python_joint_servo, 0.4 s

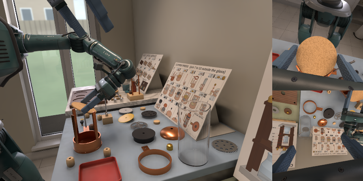R joints 122 76 -85 127 -77 84 -151, 393 -253 414, 50 24 -83, -44 90 0, 110. L joints 91 -3 -120 60 -27 98 -128, 349 -29 168, -82 -1 -57, -2 100 1, 93. Torso joints 435. Base. Camera 367 -678 367, 26 93 -24, 96 -29 -6
right.servo_j([2.126, 1.326, -1.481, 2.221, -1.351, 1.464, -2.638])
right.gripper.move(0.110)
left.servo_j([1.595, -0.049, -2.096, 1.044, -0.472, 1.714, -2.228])
left.gripper.move(0.093)
torso.move(0.435)
base.move(0.000, 0.000, 0.000)

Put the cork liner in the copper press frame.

right.servo_j([2.124, 1.327, -1.482, 2.223, -1.352, 1.461, -2.638])
left.servo_j([1.469, -0.096, -2.148, 0.925, -0.526, 1.681, -2.313])
left.gripper.move(0.089)
torso.move(0.436)
